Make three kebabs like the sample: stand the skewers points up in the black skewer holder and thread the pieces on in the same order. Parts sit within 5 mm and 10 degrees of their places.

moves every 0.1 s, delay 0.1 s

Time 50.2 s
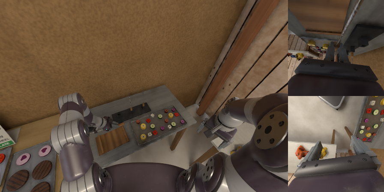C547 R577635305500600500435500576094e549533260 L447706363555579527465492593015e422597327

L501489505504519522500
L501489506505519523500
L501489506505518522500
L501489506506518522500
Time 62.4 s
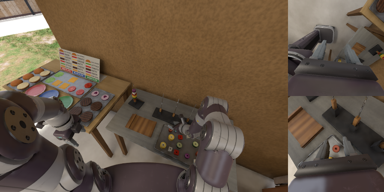C547 R554708363466572560587500550045e572597322 L423634305500600500509500600060e452533261

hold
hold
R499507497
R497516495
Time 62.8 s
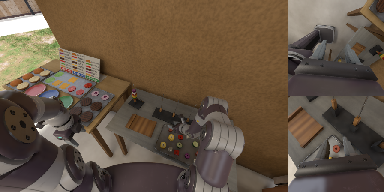C547 R554708363466572560587500550045e572597322 L423634305500600500509500600060e452533261

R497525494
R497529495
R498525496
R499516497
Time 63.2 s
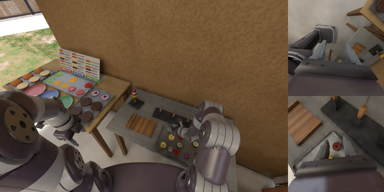C547 R553718361465572560587500550045e573607323 L423634305500600500509500600060e452533261

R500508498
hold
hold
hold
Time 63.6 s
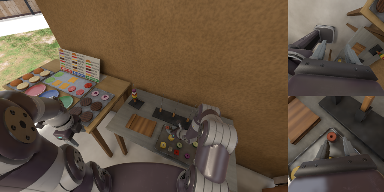C547 R553723360465572560587500550045e573611323 L423634305500600500509500600060e452533261

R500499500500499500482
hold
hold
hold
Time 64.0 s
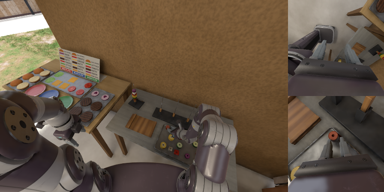C547 R553723360465572560586500550027e573611323 L423634305500600500509500600060e452533261

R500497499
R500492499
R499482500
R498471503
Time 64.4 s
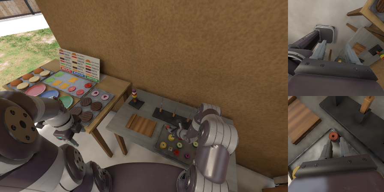C547 R553720360465572560586500550027e573610323 L423634305500600500509500600060e452533261

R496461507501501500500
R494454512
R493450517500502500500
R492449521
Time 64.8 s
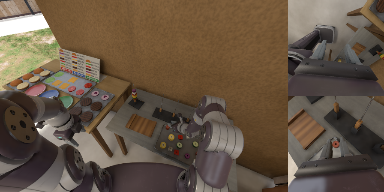C547 R551703365466572561587500549027e570595322 L423634305500600500509500600060e452533261

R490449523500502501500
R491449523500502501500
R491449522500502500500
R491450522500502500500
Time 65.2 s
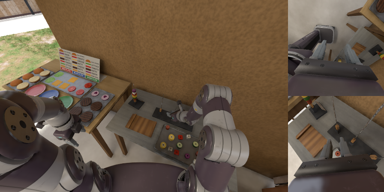C547 R548682375468572562589500546027e562576318 L423634305500600500509500600060e452533261

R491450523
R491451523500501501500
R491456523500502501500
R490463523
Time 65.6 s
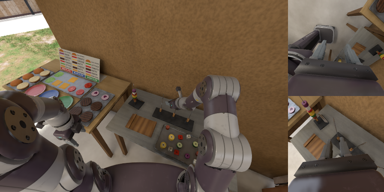C547 R544661385470572562590500543027e557562312 L423634305500600500509500600060e452533261

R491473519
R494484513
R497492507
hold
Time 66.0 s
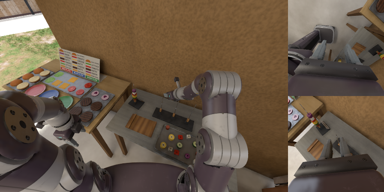C547 R541651393470572563590500543027e554556311 L423634305500600500509500600060e452533261

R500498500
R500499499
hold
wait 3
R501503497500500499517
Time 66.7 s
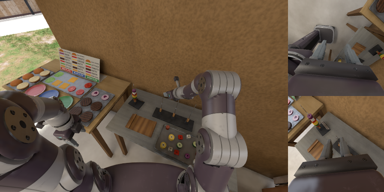C547 R540651393470572563590500543027e553556311 L423634305500600500509500600060e452533261

R502510494
R503520489
R504529486
R505537482501501500500
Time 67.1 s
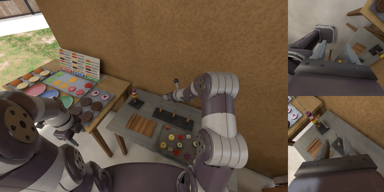C547 R541656391471572563590500543044e554559312 L423634305500600500509500600060e452533261

R506542480
R506544479e507526512
R506544479e508528515
R506544479
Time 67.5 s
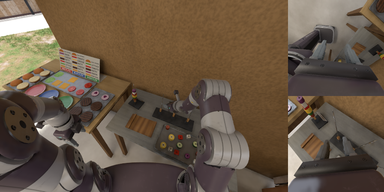C547 R543674383471572563591500542044e556569316 L423634305500600500509500600060e452533261

R506545478
R506544478
R506543479
R505540480
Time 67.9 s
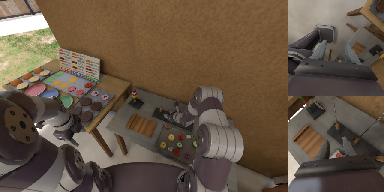C547 R545693374471572563591500542044e560583322 L423634305500600500509500600060e452533261

R504534483
R504523488
R502513492
R501506495
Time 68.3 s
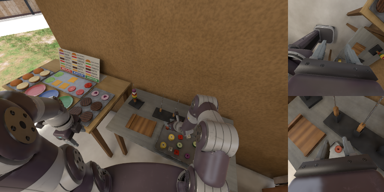C547 R547707367471572563591500542044e563597324 L423634305500600500509500600060e452533260

hold
R500499499
hold
hold
hold
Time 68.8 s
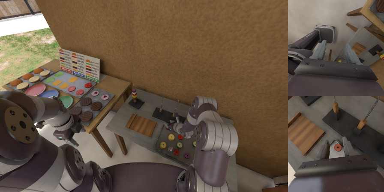C547 R548709366471572563591500542044e564598324 L423634305500600500509500600060e452533261

R500506499
R500514499
R500521499
R500525499
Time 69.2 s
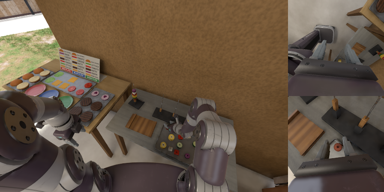C547 R548713367471572563591500542044e564601325 L423634305500600500509500600060e452533261

R501520498
R501511498
R500504499
R500501499
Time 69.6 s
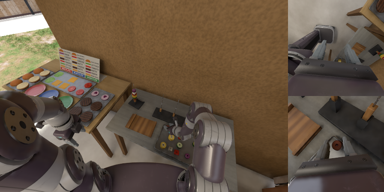C547 R548721366471572563591500542044e564610325 L423634305500600500509500600060e452533260

R500500499
R500499499500500500483
hold
R500499499
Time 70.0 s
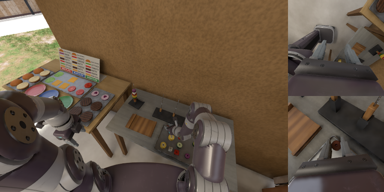C547 R548721366471572563591500542031e564610326 L423634305500600500509500600060e452533261

hold
R500498499500500500495
R500494499
R500488499
R499477501
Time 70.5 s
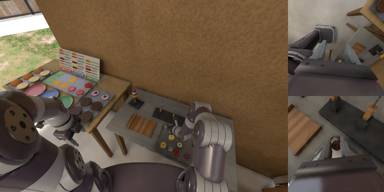C547 R548720366471572563591500542029e564609325 L423634305500600500509500600060e452533261

R498466503
R498457507
R497451512
R496449515
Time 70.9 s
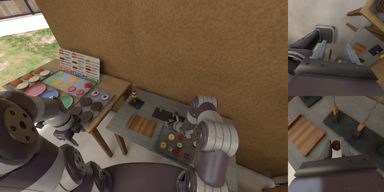C547 R547705369471572563591500542029e563596324 L423634305500600500509500600060e452533261

R495449517
R495448518
R495448518
R495448518
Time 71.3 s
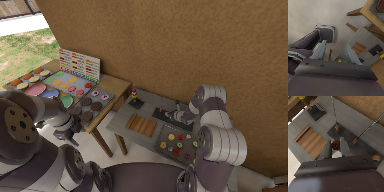C547 R545683376471572563591500542029e559577319 L423634305500600500509500600060e452533261

R495449517
R495450518
R494452519
R493460519
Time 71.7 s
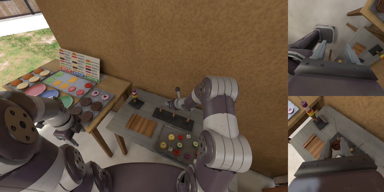C547 R543662385471572563591499542029e556562312 L423634305500600500509500600060e452533261

R493468519
R494479516
R496488510
R498495504
